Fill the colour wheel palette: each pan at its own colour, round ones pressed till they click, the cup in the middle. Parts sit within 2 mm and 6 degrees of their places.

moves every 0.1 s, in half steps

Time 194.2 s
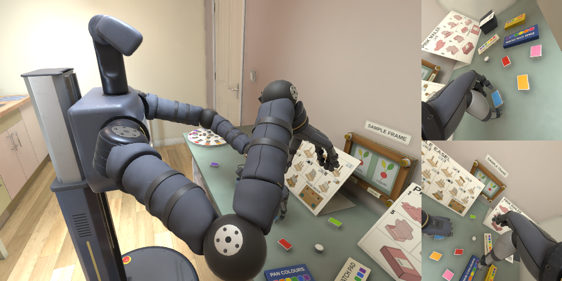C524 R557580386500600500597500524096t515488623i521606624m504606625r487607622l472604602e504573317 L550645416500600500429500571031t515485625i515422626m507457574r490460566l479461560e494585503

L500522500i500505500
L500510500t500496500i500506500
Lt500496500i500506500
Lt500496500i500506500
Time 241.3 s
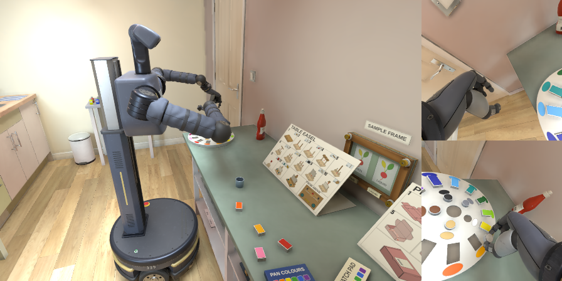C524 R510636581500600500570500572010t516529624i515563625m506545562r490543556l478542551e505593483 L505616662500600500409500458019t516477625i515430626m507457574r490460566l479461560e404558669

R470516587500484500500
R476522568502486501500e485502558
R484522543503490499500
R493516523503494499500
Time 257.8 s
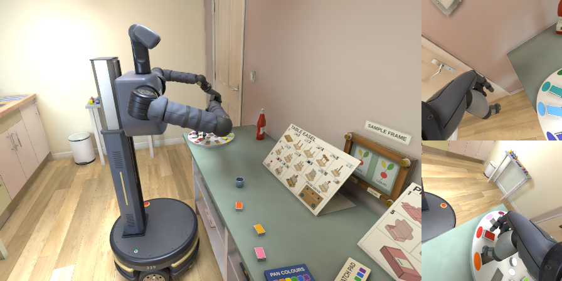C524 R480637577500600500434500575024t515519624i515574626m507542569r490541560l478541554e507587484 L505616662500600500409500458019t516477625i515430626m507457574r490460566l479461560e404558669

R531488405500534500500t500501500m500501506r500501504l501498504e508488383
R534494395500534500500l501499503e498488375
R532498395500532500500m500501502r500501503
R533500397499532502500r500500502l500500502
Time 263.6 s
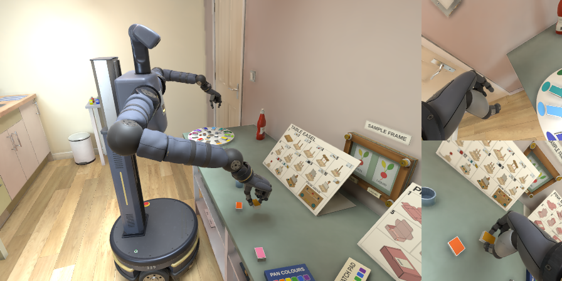C524 R535636424500600500596500529011t515528624i515563625m507544564r490541557l479540552e441561393 L505616662500600500409500458019t516477625i515430626m507457574r490460566l479461560e404557669

R494498609502498501500
R492500609
R492500611r500501499l500501499
R492500611
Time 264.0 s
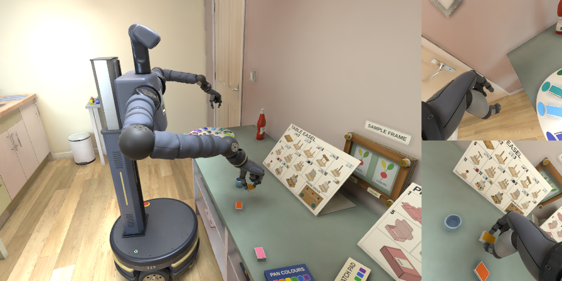C524 R534635448500600500595500530011t515528624i515563625m507545563r490542557l478541551e448565395 L505616662500600500409500458019t516477625i515430626m507457574r490460566l479461560e404557669

R490500608
R488500608500498500500e560530523
R486500609
R484498608
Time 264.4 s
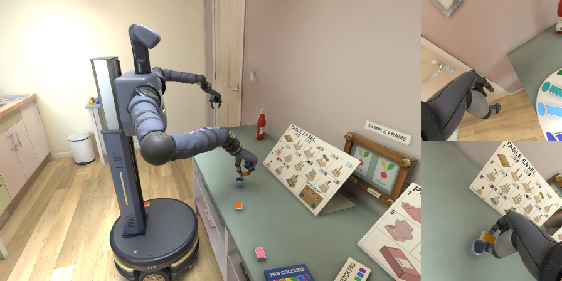C524 R532635468500600500595500531011t515528624i515563625m507545563r490542556l478541551e461572400 L505615662500600500409500458019t516477625i515430626m507457574r490460566l479461560e404557669

R482500608
R482500608
R480500607500498500500e575538560
R480500607
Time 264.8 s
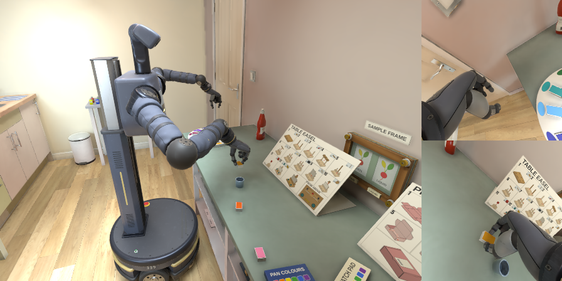C524 R528635494500600500595500532011t515528624i515563625m507545563r490542556l478541551e476581410 L505616662500600500409500458019t516477625i515430626m507457574r490460566l479461560e404557669

R479500605
R476500606
R474500605500498500500
R474500605e557530598
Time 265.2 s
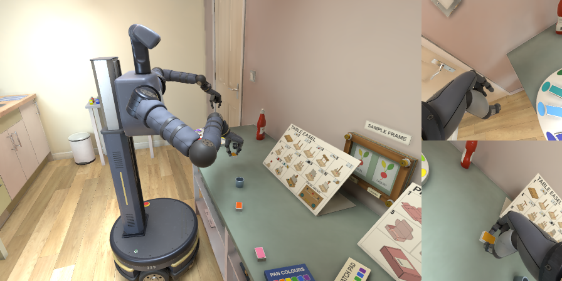C524 R524635517500600500595500532011t515528624i515563625m507545563r490542556l478541551e490590428 L505616662500600500409500458019t516477625i515430626m507457574r490460566l479461560e404558669

R473500605e551524603
R472500607500498500500e543524606
R468500605e534524610
R468498605e525520611
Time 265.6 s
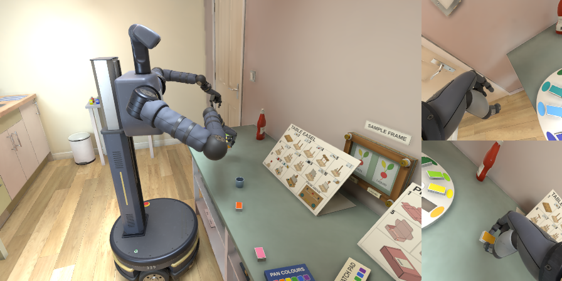C524 R518636540500600500594500533011t515528624i515563625m507545563r490542556l478541551e500596451 L505616662500600500409500458019t516477625i515430626m507457574r490460566l479461560e404558669

R469498603e518514613
R467502603e511512611
R464504604500498500500e502512610
R463508602e493510605
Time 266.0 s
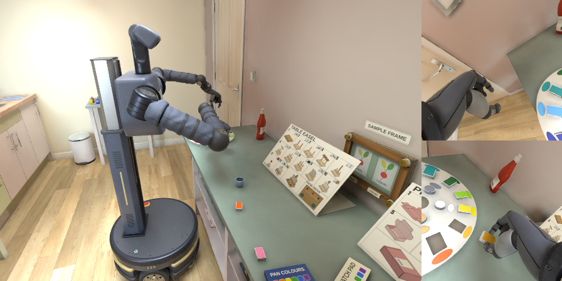C524 R511636563500600500594500534011t515528624i515563625m507545563r490542556l478541551e503598475 L505616662500600500409500458019t516477625i515430626m507457574r490460566l479461560e404558669

R468516586e486510588
R474522567e485510567
R481522544
R490518524
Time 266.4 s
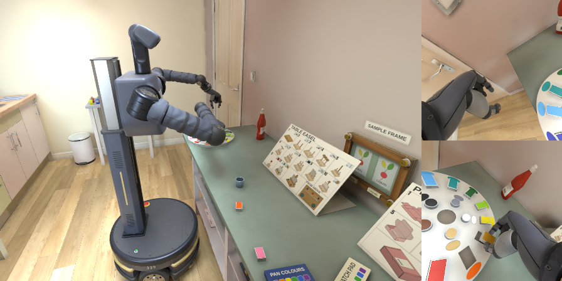C524 R506639577500600499594500534011t515528624i515563625m507545563r490542556l478541551e500600491 L505616662500600500409500458019t516477625i515430626m507457574r490460566l479461560e404558669

R497510510
hold
hold
hold
hold
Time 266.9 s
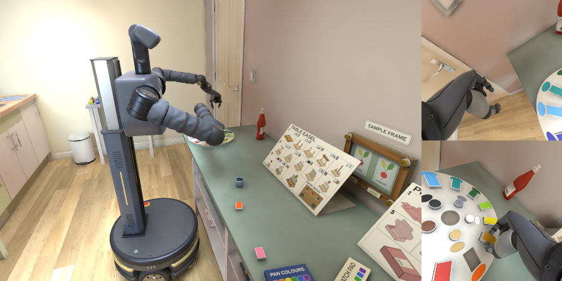C524 R505641579500600500594500534011t515528624i515563625m507545563r490542556l478541551e500601492 L505616662500600500409500458019t516477625i515430626m507457574r490460566l479461560e404558669

R501502498500498500500
R503506499
R503512499
R500514500
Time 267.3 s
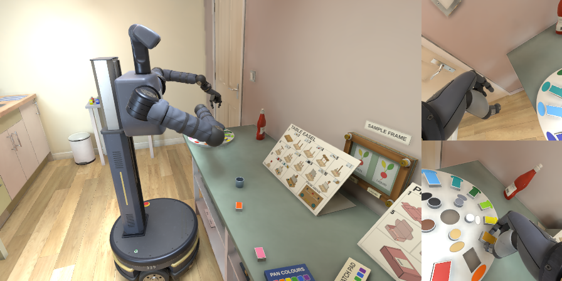C524 R505643579500600500594500535011t515528624i515563625m507545563r490542556l478541551e499602491 L505616662500600500409500458019t516477625i515430626m507457574r490460566l479461560e404558669

R500510500
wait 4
Rt501507498i501493498
Rt500501500i500499500
R500502500t500499500i500502500
R501498498t500497500i500503500
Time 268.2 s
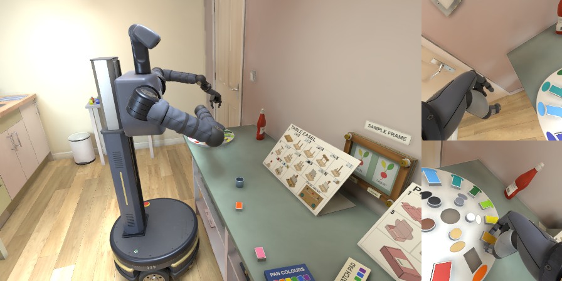C524 R505644579500600500594500535013t515526624i515564625m507545563r490542556l478541551e499602491 L505616662500600500409500458019t516477625i515430626m507457574r490460566l479461560e404558669

R501484496t500496500i500504500
R503470490t500493500i500508500m500499503r500499502l500499501
R507466471500502500500t500495500m500499506r500497503l501498505
R514470450500504500500m499500506r500499506
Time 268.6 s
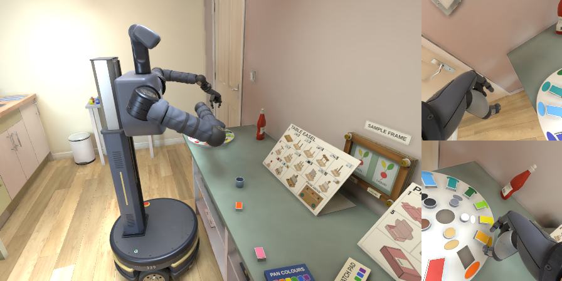C524 R506638575500600500594500534023t515520624i515572625m507544568r490540559l478539554e500601489 L505616662500600500409500458019t516477625i515430626m507457574r490460566l479461560e404558669

R525480424500504500500i500502500m499500506r500499504e515488427
R529488404500504500500m500500505l500500502e514488404
R530494394500504500500m500500502r500500502l500500502e505490392
R528498393500504500500m500500502r500500502e495494391
